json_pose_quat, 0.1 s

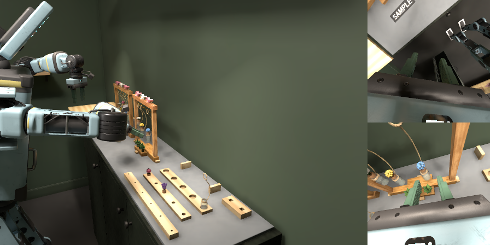R 539 -38 136, 83 2 -56, 0 -100 -4, 38. L 348 363 236, -1 -1 -100, -76 -65 2, 51. Base. Camera 107 -1226 602, 47 83 -31, 87 -49 1
{"right": {"position": [0.539, -0.038, 0.136], "rotation": [0.019, -0.884, 0.010, -0.468], "gripper": 0.038}, "left": {"position": [0.348, 0.363, 0.236], "rotation": [0.009, 0.907, -0.420, -0.003], "gripper": 0.051}, "base": [0.000, 0.000, 0.000]}

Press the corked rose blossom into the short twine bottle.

{"right": {"position": [0.521, -0.085, 0.121], "rotation": [0.027, -0.883, -0.015, -0.469]}, "left": {"position": [0.348, 0.362, 0.236], "rotation": [0.009, 0.907, -0.420, -0.002]}}
